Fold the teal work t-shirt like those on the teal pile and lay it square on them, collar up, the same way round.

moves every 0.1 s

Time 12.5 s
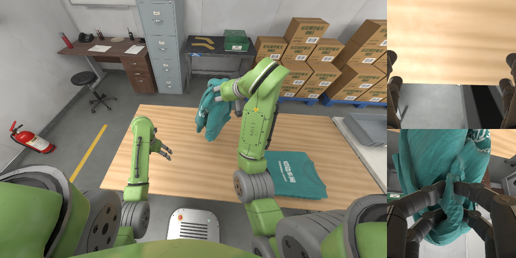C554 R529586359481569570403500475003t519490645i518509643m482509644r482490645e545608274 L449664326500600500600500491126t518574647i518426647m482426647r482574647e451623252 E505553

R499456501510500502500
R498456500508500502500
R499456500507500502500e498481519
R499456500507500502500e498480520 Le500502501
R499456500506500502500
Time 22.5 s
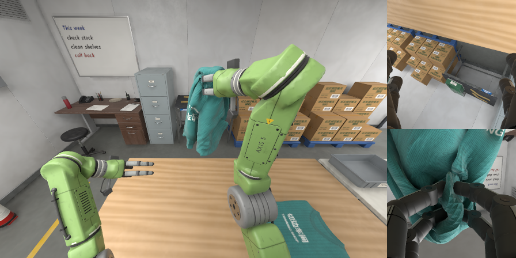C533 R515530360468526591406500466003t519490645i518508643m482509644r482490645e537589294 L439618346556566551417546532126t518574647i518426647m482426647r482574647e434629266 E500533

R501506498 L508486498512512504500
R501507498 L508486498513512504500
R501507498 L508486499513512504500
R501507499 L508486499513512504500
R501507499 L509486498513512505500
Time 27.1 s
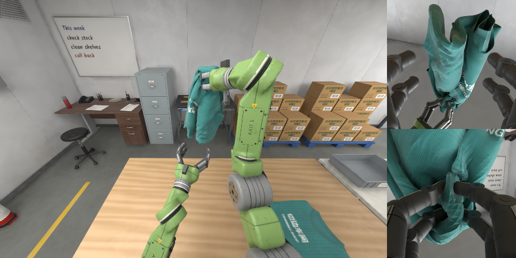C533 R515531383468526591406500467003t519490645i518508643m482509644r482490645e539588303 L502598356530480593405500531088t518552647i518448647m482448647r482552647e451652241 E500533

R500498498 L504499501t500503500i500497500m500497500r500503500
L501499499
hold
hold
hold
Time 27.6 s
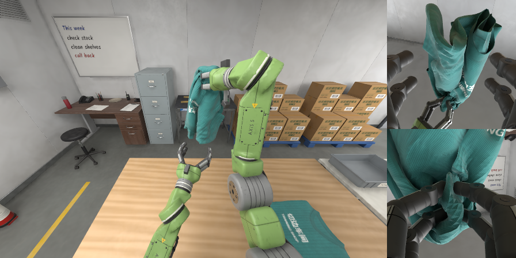C533 R515531383468526591406500467003t519490645i518508643m482509644r482490645e539588303 L503598356530479593405500530092t518554647i518446647m482446647r482554647e452653242 E500533

hold
hold
L499500499
hold
hold
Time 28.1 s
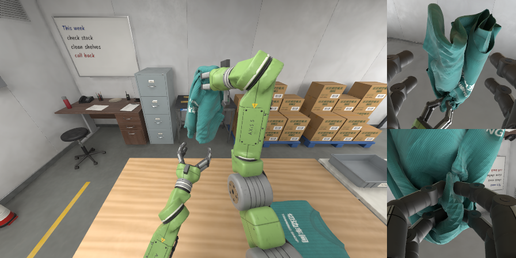C533 R515531383468526591406500467003t519490645i518508643m482509644r482490645e539588303 L503598356530479593405500530092t518554647i518446647m482446647r482554647e451653242 E500533

hold
hold
hold
hold
hold
L501499501i500501500m500501500
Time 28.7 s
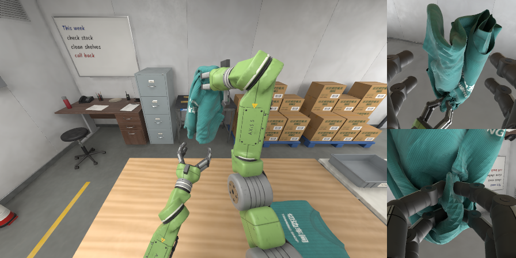C533 R515531383468526591406500467003t519490645i518508643m482509644r482490645e539588303 L503598356530479593405500530092t518554647i518446647m482446647r482554647e451653242 E500533

L501498503t500498500i500502500m500502500r500498500
L502497508t500495500i500503500m500503500r500496500
L504497513t500490500i500511500m500511500r500489500
L506495518t500498500i500503500m500503500r500497500
L507494521t500495500i500510500m500510500r500490500
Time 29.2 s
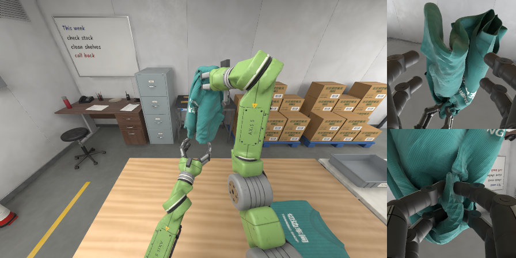C533 R515531383468526591406500467003t519490645i518508643m482509644r482490645e539588303 L505596364530479593405500530079t518547647i518453647m482453647r482547647e455652248 E500533

L507494523t500504500i500500499m500500499r500500499
L507495522t500499500i500501500m500501500r500499500
L506495518t500501500i500501500m500501500r500499500
L504496514t500496500i500508500m500508500r500492500
L503497509t500499500i500501500m500501500r500499500
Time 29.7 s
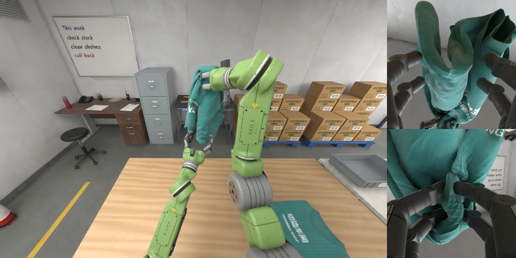C533 R515531383468526591406500467003t519490645i518508643m482509644r482490645e539588302 L508594375530479593405500530071t518546647i518459647m482459647r482541647e460649258 E500533

L501498505t500498500i500498500m500498500r500502500
L500498501
L500499499
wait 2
Lt500495500i500505500m500505500r500495500
Lt500489500i500511500m500511500r500489500
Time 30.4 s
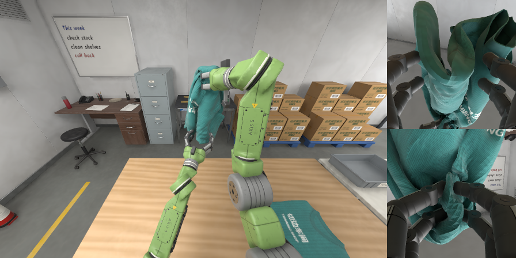C533 R515531383468526591406500467003t519490645i518508643m482509644r482490645e539588303 L509594376530479593405500530072t518544647i518456647m482456647r482544647e461649260 E500533

Lt500488500i500512500m500512500r500488500
Lt500488500i500512500m500512500r500488500
Lt500496499i500505499m500505499r500495499
Lt500487496i500519495m500519495r500481495
Lt500476492i500533488m500533488r500467488
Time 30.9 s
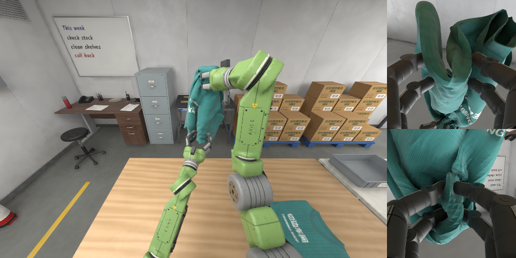C533 R515531383468526591406500467003t519490645i518508643m482509644r482490645e539588303 L509594376530479593405500530040t518528646i518472646m482472646r482527646e461649260 E500533

Lt500472489i500538483m500538483r500462483
Lt500477491i500529486m500529486r500471486
Lt500483494i500521490m500523489r500477489
hold
Lt500483493i500523489m500525488r500475488
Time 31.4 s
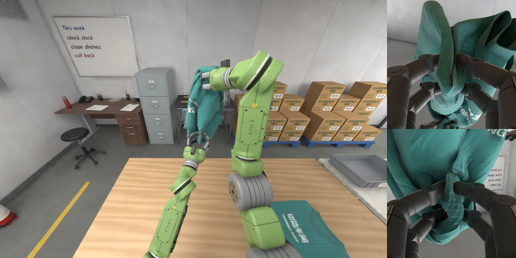C533 R515531383468526591406500467003t519490645i518508643m482509644r482490645e539588303 L509594376530479593405500530001t518510642i518493641m482492641r482508641e461649260 E500533

Lt500482491i500525486m500526486r500474486
Lt500481490i500526485m500527485r500473485
Lt500480490i500527485m500528484r500472484
hold
Li500527484m500529483
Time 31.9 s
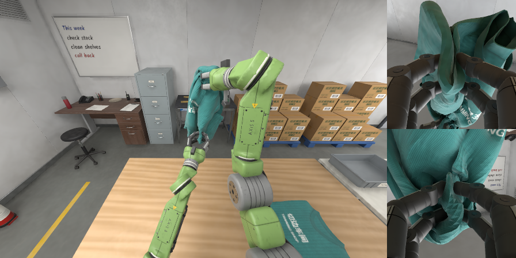C533 R515531383468526591406500467003t519490645i518508643m482509644r482490645e539588303 L509594376530479593405500530001t518510644i518493642m482492643r482508643e461649260 E500533

Lt500479488i500528483r500471482
Lt500478488
Lr500470482
Lm500530482
hold
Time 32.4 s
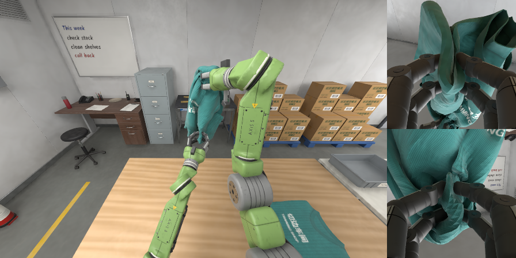C533 R515531383468526591406500467003t519490645i518508643m482509644r482490645e539588303 L509594376530479593405500530001t518510644i518493642m482492643r482508643e461649260 E500533

hold
hold
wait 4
R500500499500500500500 L498498497
R502502501499500500500 L495496495499500500500
R505506503498501499500 L491494492498501501500
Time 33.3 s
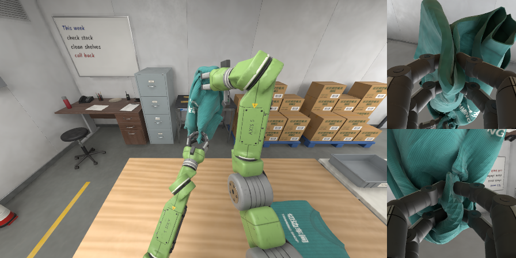C533 R516532383468527591406500466003t519490645i518508643m482509644r482490645e539588303 L508593375529480593405500530001t518510644i518493642m482492643r482508643e460649259 E500533

R507510505497501499500 L487492489497502501500
R510515507495501498500 L483488486496504501500
R512518509494502498500 L480486483495505502500
R512521509493502498500 L478484482495505502500
R512524508492502497500 L478483483495505502500
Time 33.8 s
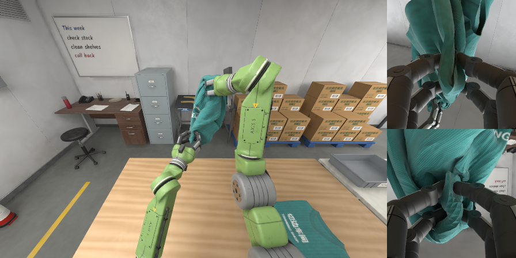C533 R521541388471537588405500469003t519490645i518508643m482509644r482490645e542589303 L498587368537488592407500537001t518510644i518493643m482492643r482508643e456647257 E500533

R511526506492502497500 L480482484494505503500
R509526503492502497500 L482481485493505503500
R507527500492503498500 L485481487494505503500
R506528499493503498500 L486481488494505503500
R505529498493502498500 L487481489494505503500
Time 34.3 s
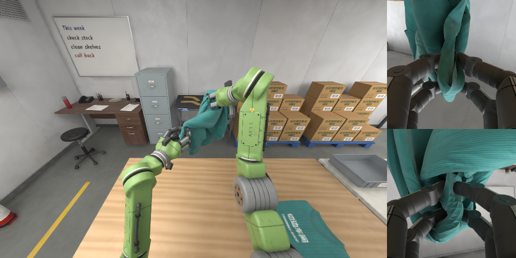C533 R526557390477551583404500473003t519490645i518508643m482509644r482490645e544593302 L489578361546501589411500546001t518510644i518493643m482492643r482508643e454642263 E500533

R504529498494502498500 L487482490494505504500
R504529498494503498500 L488482491494505504500
R503528497494503498500 L490482492494505503500
R502528496494502498500 L492482493494505503500
R502528495494502498500 L493483494495504503500i500529482
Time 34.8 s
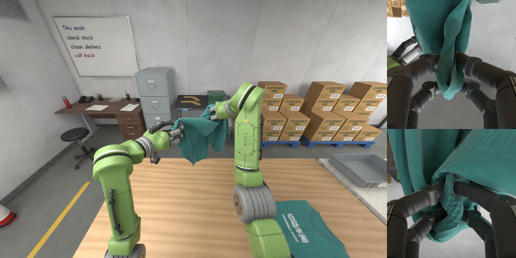C533 R528574389482561577403500477003t519490645i518508643m482509644r482490645e543600299 L484569356553514583416500554001t518510644i518493643m482491644r482508643e450631274 E500533

R502524495495502499500 L494486495496503503500m500531481
R501518496496502499500 L496488496497503502500
R501512497497501499500 L498491497498502501500
R500507497498501499500 L499495497t500478488r500470481
hold
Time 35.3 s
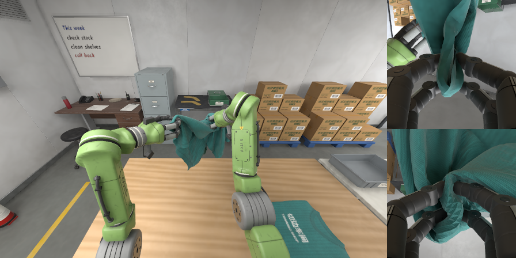C533 R529583388485567573402500480003t519490645i518508643m482509644r482490645e543604297 L482564355556520580418500557001t518510644i518493643m482491644r482508643e448623278 E500533

L500498498500501500500m500531480
hold
R501500499 L500499498500500500500
L500499498
hold
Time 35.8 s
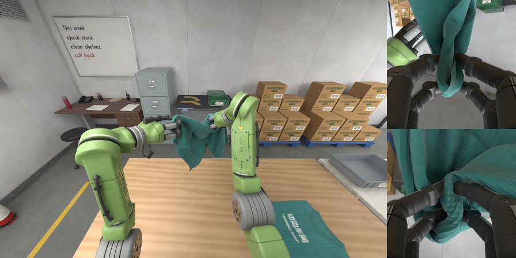C533 R529584387485567573402500480003t519490645i518508643m482509644r482490645e543604297 L482564355557521580418500558001t518509644i518493643m482491644r482508643e448623279 E500533

Rt500513493i500480490m500479488r500522488
Rt500486502i500511503m500510502r500491501
Rt500462503i500540504m500539503r500462503
Rt500462502i500548503m500546502r500455501
Rt500469499i500539500
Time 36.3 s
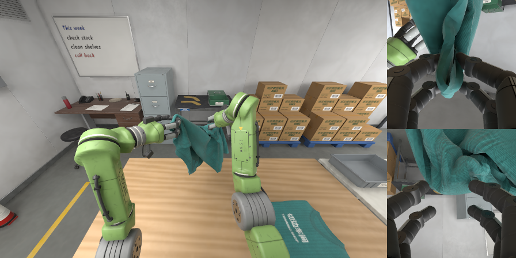C533 R529584388486567573402500480064t519458648i518538648m482538648r482462648e543604297 L482564355557521580418500558001t518509644i518493643m482491644r482508643e448623279 E500533

Rt500487498i500517498m500516498r500484498
hold
Ri500500499
Ri500499500
hold
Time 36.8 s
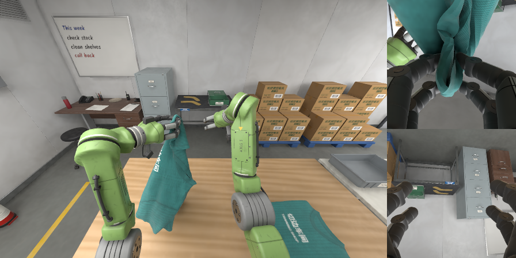C533 R529584388486567573402500480093t519446646i518554646m482554646r482446646e543604297 L482564355557521580418500558001t518509644i518493643m482491644r482508643e448623279 E500533

hold
hold
hold
hold
hold
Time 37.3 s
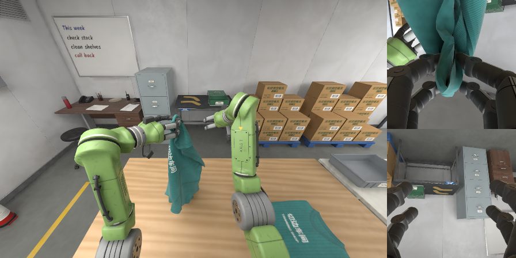C533 R529584388486567573402500480092t519446646i518554646m482554646r482446646e543604297 L482564355557521580418500558001t518509644i518493643m482491644r482508643e448623279 E500533

hold
hold
hold
hold
hold
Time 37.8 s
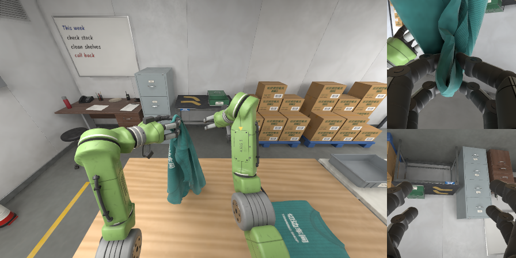C533 R529584388486567573402500480092t519446646i518554646m482554646r482446646e543604297 L482564355557521580418500558001t518509644i518493643m482491644r482508643e448623279 E500533

hold
hold
hold
hold
hold
